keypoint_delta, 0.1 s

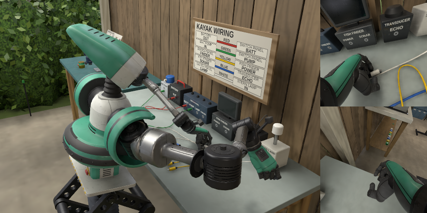R 401 685 875, 25 90 35, 46 20 -86, 12, tips 17 28 106, 17 67 107, 6 43 74, -10 40 66, -21 39 60. L 228 808 1234, 26 93 -26, -70 0 -71, 13, tips 17 -27 106, 17 -67 108, 7 -43 74, -10 -40 66, -21 -39 60. Base. Camera 805, 0 42 91, 100 1 0

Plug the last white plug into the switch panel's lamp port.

R500500500498499504502501496t500500500i500501500m500500500r500500500l500500500 L499501499504501504497501497t500497500i500502500m500500500r500500499l500500500 B500500500
